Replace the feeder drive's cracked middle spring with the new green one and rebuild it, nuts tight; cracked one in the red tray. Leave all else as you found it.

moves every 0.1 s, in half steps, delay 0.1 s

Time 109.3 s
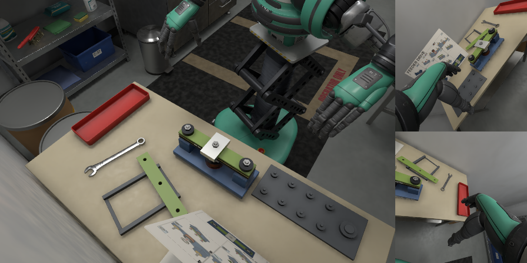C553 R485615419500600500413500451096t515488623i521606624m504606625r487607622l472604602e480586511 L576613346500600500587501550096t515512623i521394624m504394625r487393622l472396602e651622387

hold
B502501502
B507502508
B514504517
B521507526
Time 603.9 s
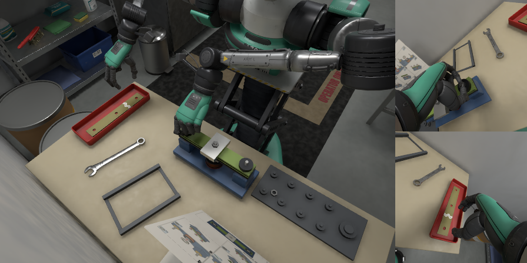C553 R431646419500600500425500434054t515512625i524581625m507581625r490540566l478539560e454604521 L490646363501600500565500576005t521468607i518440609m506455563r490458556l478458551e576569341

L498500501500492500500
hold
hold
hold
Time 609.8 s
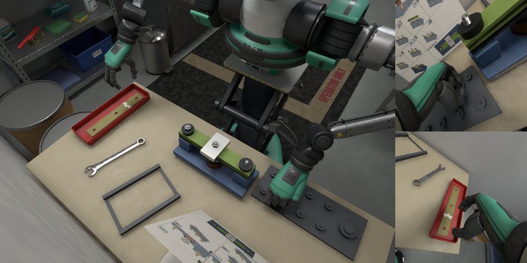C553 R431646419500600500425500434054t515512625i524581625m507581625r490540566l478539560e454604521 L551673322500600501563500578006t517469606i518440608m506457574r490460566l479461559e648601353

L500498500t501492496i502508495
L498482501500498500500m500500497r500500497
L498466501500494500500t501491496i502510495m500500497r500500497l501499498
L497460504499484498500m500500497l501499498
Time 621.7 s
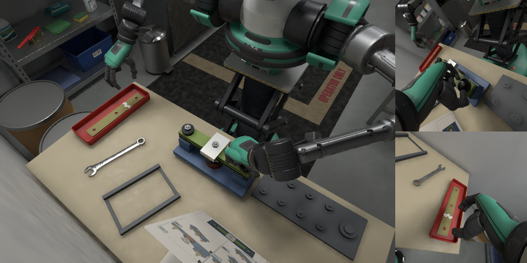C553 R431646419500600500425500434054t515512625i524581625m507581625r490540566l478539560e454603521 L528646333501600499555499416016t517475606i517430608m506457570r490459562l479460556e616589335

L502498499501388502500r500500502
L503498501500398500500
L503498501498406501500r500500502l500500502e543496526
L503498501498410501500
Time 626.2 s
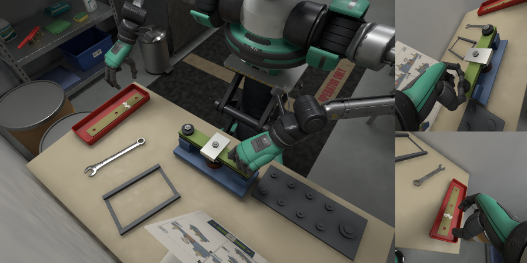C553 R431646419500600500425500434054t515512625i524581625m507581625r490540566l478539560e454604521 L529646332500600500599500516002t516466606i525442608m507456565r490459558l479460553e636589344

L496500500500598500500i501513493m500499499l500499499
L496500502502608499500
L496500502502616499500t500487493r500499499
L497500504502618499500
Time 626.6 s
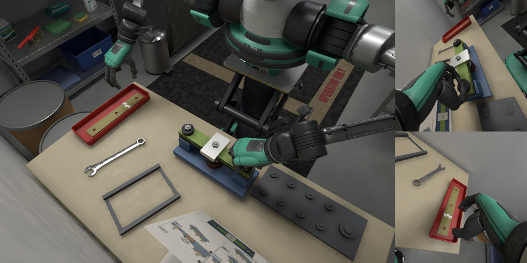C553 R431646419500600500425500434054t515512625i524581625m507581625r490540566l478539560e454604521 L528646333500600499580500440004t521467606i518441608m507455563r490458556l478458551e623590337

L499498503502618499500e395502470
L499498503501618497500
L499500503501618497500e392494487
L499500503501618497500
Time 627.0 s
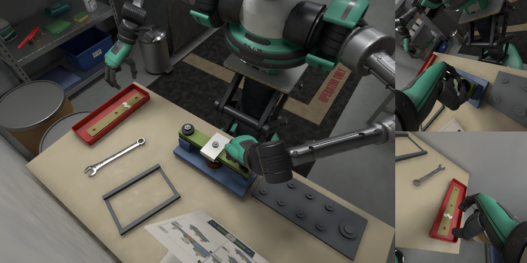C553 R431646419500600500425500434054t515512625i524581625m507581625r490540566l478539560e454604521 L528646333499600500508500400004t521467606i518441608m507455563r490457556l478458551e602591333

L498498501501588497500
L498498501498544496500
Lt499488493i503513492
hold
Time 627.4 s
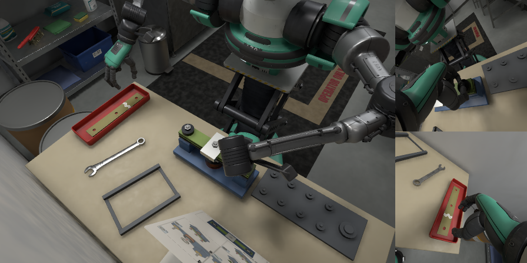C553 R431646419500600500425500434054t515512625i524581625m507581625r490540566l478539560e454604521 L528646334499600500459500409004t521467606i518441608m507455563r490457556l478458551e594590332

Lt498488494
Lt501494497i497507496
L500498500499498498500t502500500i496501500
L500500500500494500500t503501500i497499500
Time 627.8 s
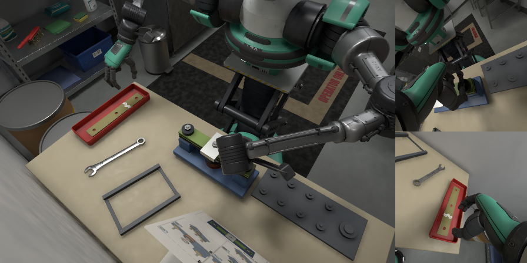C553 R431646419500600500425500434054t515512625i524581625m507581625r490540566l478539560e454604521 L528646334500600500459500409004t519467606i522440608m507455563r490457556l478458551e594590332

L498500501500492500500t502502500i499499500
L499500498501466497500t501503499i500499499e518494500
L499500498501426497500t500504500i499498499
L501500497500396500500t498508501i499491499m500501505r500502503l500500502
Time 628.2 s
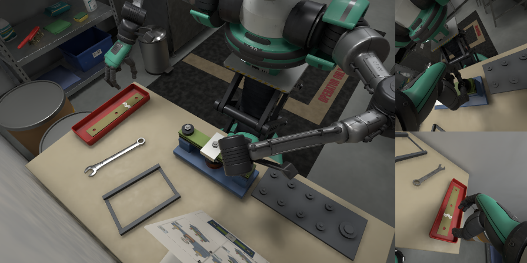C553 R431646419500600500425500434054t515512625i524581625m507581625r490540566l478539560e454604521 L528646333500600500477500403008t521470606i520438609m507455563r490457556l478458551e598590332

L503498496498384501500t497505500i497491499m500502507r500502506l500501504e600502510
L503498496500382500500t497502500i497494500m500502507r500501505l501503504
L502498499500384500500i498500500m500500506r500500503l501502505e606500527
L502498499499386503500m500500504r500500502l500500503
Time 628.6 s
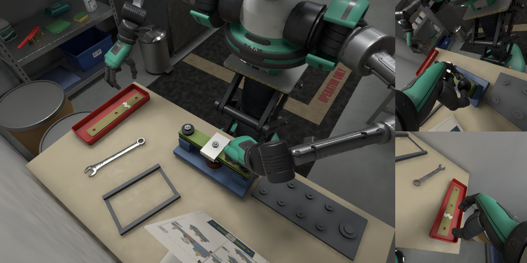C553 R431646419500600500425500434054t515512625i524581625m507581625r490540566l478539560e454604521 L528646333501600500555499417017t518475606i517429608m507457570r490459561l478460555e619591336

L504498498499388503500t499500500m500500503r500500502l500500503e588500536
L504498500501392502500r500500502
L503498501500402500500r500500502
L501500502498408501500r500500502l501500501
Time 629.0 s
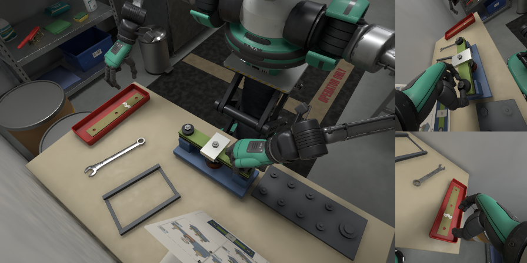C553 R431646419500600500425500434054t515512625i524581625m507581625r490540566l478539560e454604521 L529646332501600501598500481016t517475607i517431608m507457574r490459563l478461558e634591342

L500500500498410501500r500500502e520492515
L503498501500412500500
L503498501500408500500e486502489
L502500499499398498500
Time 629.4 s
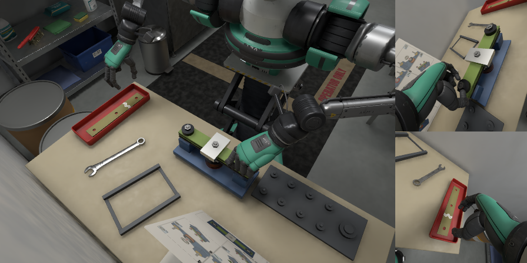C553 R431646419500600500425500434054t515512625i524581625m507581625r490540566l478539560e454604521 L529646332500600501590499543016t517475606i517431608m507457574r490459565l479461559e635590343

L500500500497390499500
L498496501497386499500
L501500502499384498500
L502500504499384498500e378468471
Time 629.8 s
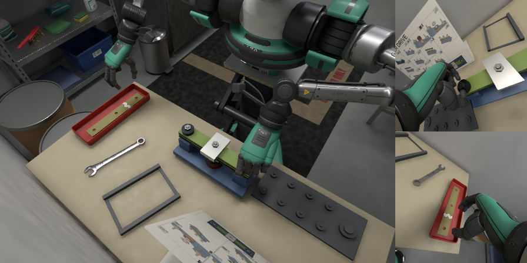C553 R431646419500600500425500434054t515512625i524581625m507581625r490540566l478539560e454604521 L529646333499600501534500594016t517475606i517431608m507457574r490459565l479461559e618586336

L502500504499384498500e375472484
L500500504499382498500e380454499
L500502504500396496500e399446510
L501496502500438496500
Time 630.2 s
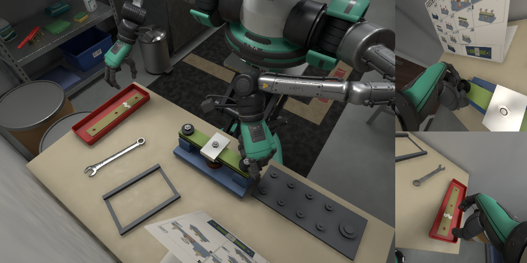C553 R431647419500600500425500434054t515512625i524581625m507581625r490540566l478539560e454604521 L529646333498600500453499588016t517475606i517431608m507457574r490459565l479461559e596577335

hold
hold
L503500501500500500500
hold
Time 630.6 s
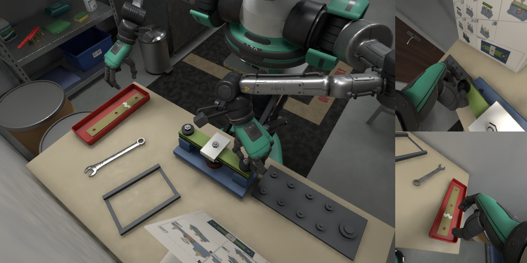C553 R431646419500600500425500434054t515512625i524581625m507581625r490540566l478539560e454604521 L530646333500600500439500579016t517475606i517431608m507457574r490459565l479461559e593576336

L498500501
Lt500496500i500504500
Lt500495500i500505500
L500500500502502499500i500505500
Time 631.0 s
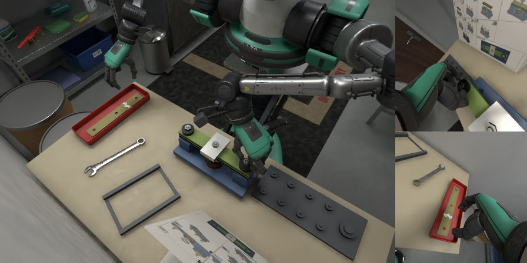C553 R431646419500600500425500434054t515512625i524581625m507581625r490540566l478539560e454604521 L529646333500600500439500579013t517473607i517433608m507457574r490459565l479461559e593576336

Li500505500
L500500500500504500500i500505500
Lt500499500i500505500
L502500499500504500500t501497500i501505500
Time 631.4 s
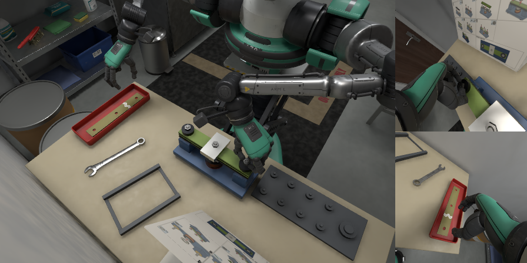C553 R431646419500600500425500434054t515512625i524581625m507581625r490540566l478539560e454604521 L529646333500600500440500580007t517470607i518439608m507457574r490459565l479461559e593576336

L500500500t500496500i500500499
L500500500500516500500t501498499i501504498e510494502
L499500498500556500500t501493496i502508495m500500498r500500498l500500498
L501500497500596500500t501488493i503514492m500500497r500500497e580496504
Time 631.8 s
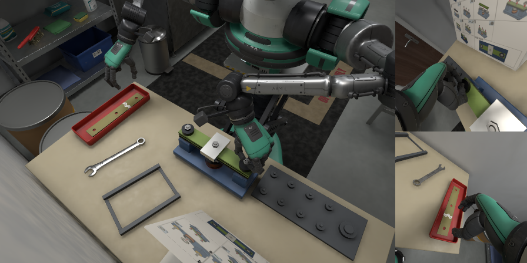C553 R431647419500600500425500434054t515512625i524581625m507581625r490540566l478539560e454604521 L529646333500600500448500586005t518468607i518440608m507457574r490459565l479461559e597575336

L501498497501614502500t501487493m500500497l501500497
L499498498501616502500t501486494i501514493m500500497r500500497
L496498497501616502500i500513493m500500497r500500497l501500498e621536522
L496498497500614500500m500500497l500500498
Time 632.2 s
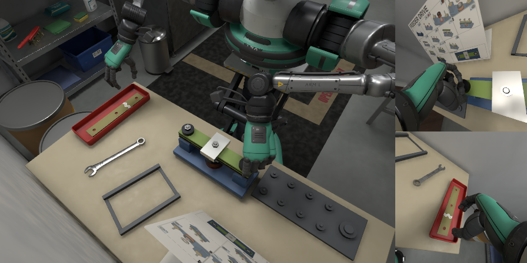C553 R431646419500600500425500434054t515512625i524581625m507581625r490540566l478539560e454604521 L529646333500600501516499599003t517467606i523442607m507457570r490459562l479461556e614578337

L496498497500608500500t505487493m500500497r500500497l500500498
L496498500501602502500
L496498500501598502500t506487493i494511493m500500497r500499497l500499498
L496498500501594502500
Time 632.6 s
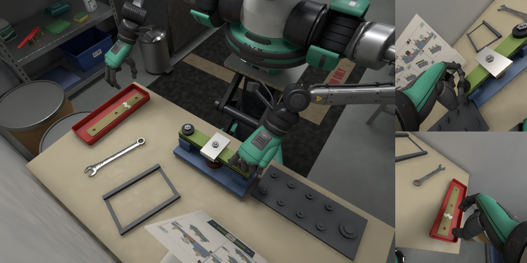C553 R431646419500600500425500434054t515512625i524581625m507581625r490540566l478539560e454604521 L529646333501600500581499559001t515466606i527444607m507457567r490460559l479460554e633587343

L496498500501590502500t507487492i495513492m500499498l500499498
L496500500501590502500e485514487
Re502502499 L496500500502594499500i499514492m500499498r499499499l500499499e467522478
L496500502502602499500
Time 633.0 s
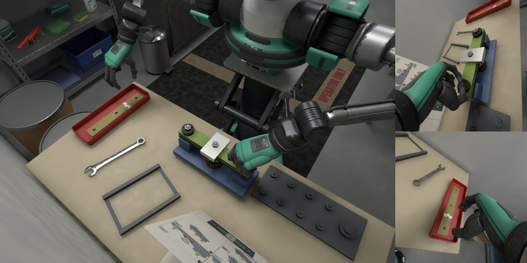C553 R431646419500600500425500434054t515512625i524581625m507581625r490540566l478539560e454604521 L529646332500600499599500488003t521467607i520442608m507456564r490459557l479459552e633591342

L497500504502610499500
L498500505502616499500m500499500r500499499
L498500505504618498500
L500500504504618498500e393500471
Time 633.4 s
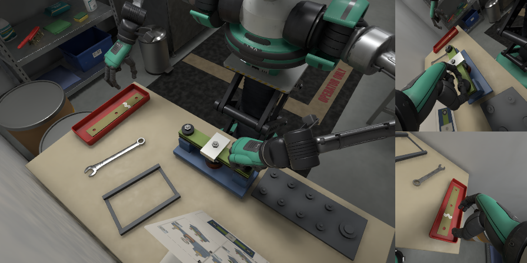C553 R431646419500600500425500434054t515512625i524581625m507581625r490540566l478539560e454604521 L528646333499600499562499422004t522467606i521441609m507455563r490458556l478458551e617593335

L500500504501618497500
L499498503501618497500e393488489
L501498502501616497500e403484497
L501498502501580497500
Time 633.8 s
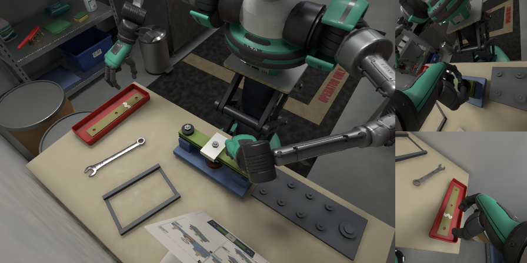C553 R431646419500600500425500434054t515512625i524581625m507581625r490540566l478539560e454604521 L528646334499600500483500401004t521467606i521441609m507455563r490457556l478458551e597591332

L500498500500536496500t500487493i500514491
hold
hold
L500500500500500500500t500487493i503513492
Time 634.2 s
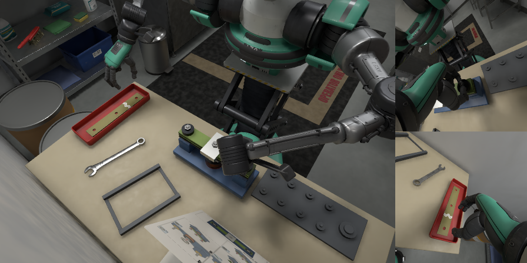C553 R431646419500600500425500434054t515512625i524581625m507581625r490540566l478539560e454604521 L528646334499600500459500409004t521467606i518441608m507455563r490457556l478458551e594591332

hold
hold
hold
L500500500500500500500
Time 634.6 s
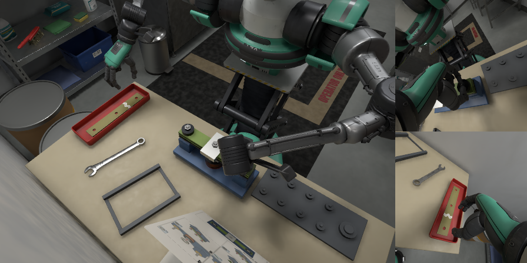C553 R431646419500600500425500434054t515512625i524581625m507581625r490540566l478539560e454604521 L528646334498600500459500409004t521467606i520441608m507455563r490457556l478458551e594591332

hold
hold
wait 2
L499498498498498496500t500493497i500508496
L497498499500496496500t500499500i500501500
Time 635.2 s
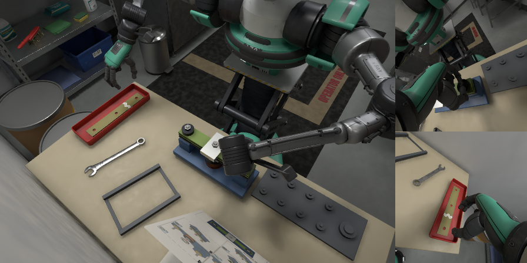C553 R431646419500600500425500434054t515512625i524581625m507581625r490540566l478539560e454604521 L528646334498600500459499409004t520467606i520441608m507455563r490457556l478458551e595591332

L497498499500494496500t500501500i500499500
L498498501499488498500t500502500
L498500501499450498500t500503499i500499499
L499500498499410498500t500503499i500499499e567504501
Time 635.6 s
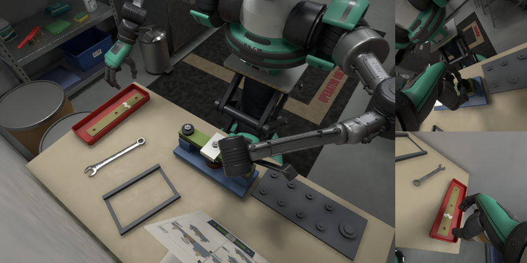C553 R431646419500600500425500434054t515512625i524581625m507581625r490540566l478539560e454604521 L528646334499600500467499405007t520469606i520438609m507455563r490457556l478458551e597592332

L501498497500388500500t499508501i499492499m500501504r500502502l500501502
L503498496500384500500t498505500i499491499m500501506r500502506l500501503e600498515
L504498498502384499500i497493499m500500506r500500505
L502500499501384502500t498500500i498499500m500500506r500500503l501501505
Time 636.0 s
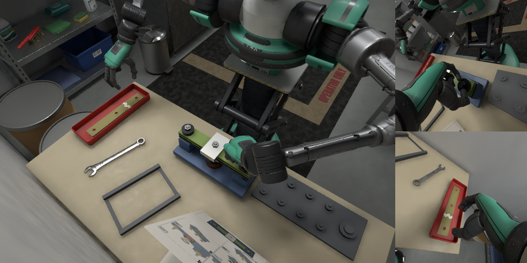C553 R431646419500600500425500434054t515512625i524581625m507581625r490540566l478539560e454604521 L528646333501600499544499410017t519475606i519431607m507456567r490459560l478459554e616592335

L503500501501382502500m500501505r500500502e597498536
L503498501500384500500m500501504r500500502l501501504
L503498501500394500500i500501500r500500502
L503500501499402503500r500500502
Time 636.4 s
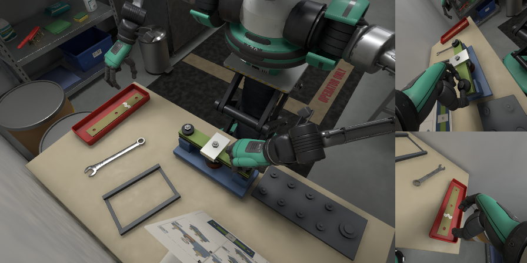C553 R431646419500600500425500434054t515512625i524581625m507581625r490540566l478539560e454604521 L528646332501600500593499463016t517475606i517431608m507456573r490459562l479460558e630592340

L501500502499406503500r500500502l500500501
L501500502500408500500
L503500501499406498500r500500502
L503498501499400498500r500501501
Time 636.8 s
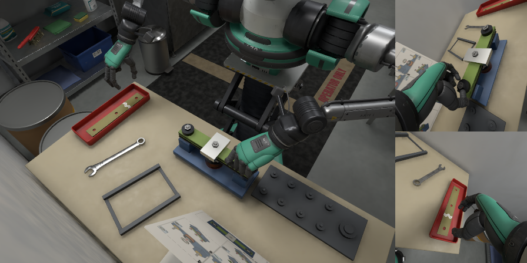C553 R431646419500600500425500434054t515512625i524581625m507581625r490540566l478539560e454604521 L529646332501600500593499538016t517475606i517431607m507456574r490459565l479461559e636592343

L500498500500392500500
L500500500498386501500
L501500502497384499500e390468459
L502500504498384496500e375460466
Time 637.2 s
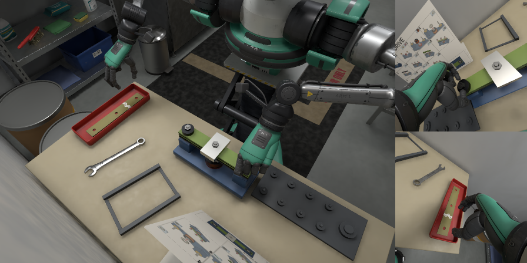C553 R431646419500600500425500434054t515512625i524581625m507581625r490540566l478539560e454604521 L529646333499600501539500592016t517475606i517431607m507456574r490460566l479461559e620587337

L501498502498382496500e374464478
Re498494501 L500498504500382496500e379460493
L501502506501388497500e389448508
Re500508500 L501498502498424496500e428456512
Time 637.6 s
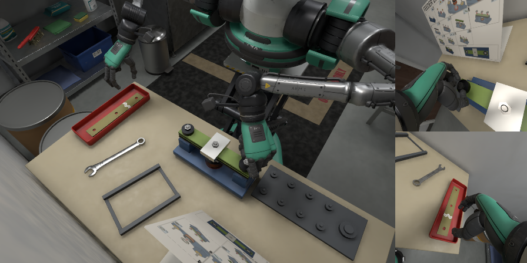C553 R431647419500600500425500434054t515512625i524581625m507581625r490540566l478539560e454603521 L529646333499600500459499591016t517475606i517431607m507456574r490460566l479461559e597579335

hold
hold
L503500501502500499500
Lt500498500i500502500
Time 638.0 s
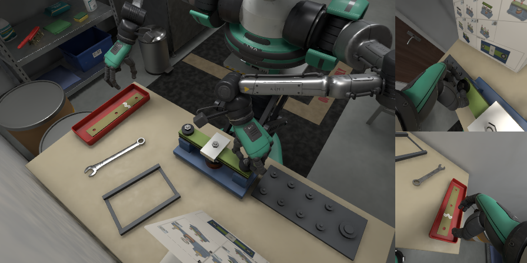C553 R431646419500600500425500434054t515512625i524581625m507581625r490540566l478539560e454604521 L529646333500600499439500579016t517475606i517431607m507456574r490460566l479461559e593576336

Lt500495500i500505500
L500498500500502500500
Li500505500
L503500501500504500500t500498500i500505500
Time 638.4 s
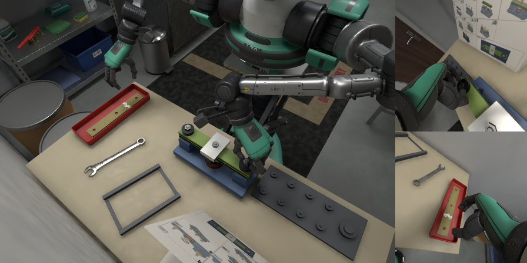C553 R431646419500600500425500434054t515512625i524581625m507581625r490540566l478539560e454604521 L529646333500600500439500579010t517471607i518436608m507456574r490460566l479461559e593576336

Li501505500
L500500500500502500500t500498500i501505500
L499498498500502500500t500500499i500501499
L500498500500508500500t501495497i501506497m500500499r500500498l500500499
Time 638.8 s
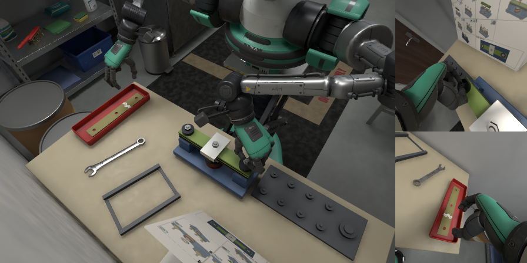C553 R431646419500600500425500434054t515512625i524581625m507581625r490540566l478539560e454604521 L530646333500600500440500580006t517469607i518440608m507456574r490460566l479461559e594576336

L499500498500544500500t501489495i502510494m500500497r500500497l501500497e532490502
L498500496502586499500t501487494i502512493
L499500498501610502500m500500497r500500497
L499498498501616502500t502487494i503514493m500500497r500500497l501500498e614520512
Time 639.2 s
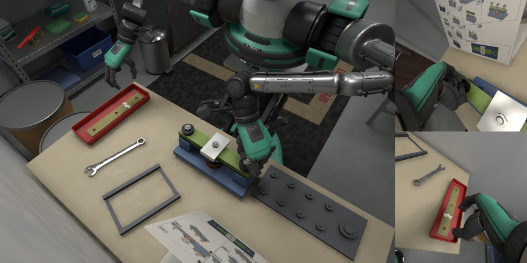C553 R431647419501600500425500434054t515512625i524581625m507581625r490540566l478539560e454604521 L530646333501600500468500595004t518468606i518441607m507456571r490460563l479461557e600575336

L499498498500616500500m500500497l500500498
L497500499500616500500m500500497r500500497l500500498
L497500499500612500500m500500497l500500498e603546531
L498500501502606499500m500500497r500499497l500499498
